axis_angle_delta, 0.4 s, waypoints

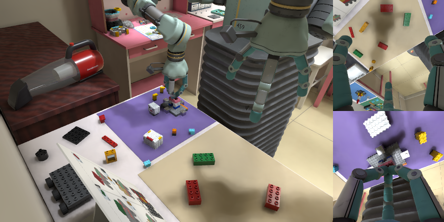R 386 -67 63, 0 0 -100, -78 -63 0, 0, tips 0 -8 144, 6 3 144, -6 3 144. L 471 324 321, 0 0 -100, 0 -100 0, 142, tips 0 82 147, 71 -41 147, -71 -41 147. Base. Camera 860 542 577, -47 -64 -61, -82 57 2

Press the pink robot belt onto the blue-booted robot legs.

right position: -0.1 0.0 -1.3; rotation: 0.94 -0.32 0.08 0.7; gripper: 0.4; thumb: 0.0 -0.3 0.2; index: 0.0 0.1 0.1; middle: -0.1 0.0 0.1
left position: 0.0 -0.1 0.0; rotation: 0.72 -0.69 -0.04 0.1
base: 0.0 0.0 0.0
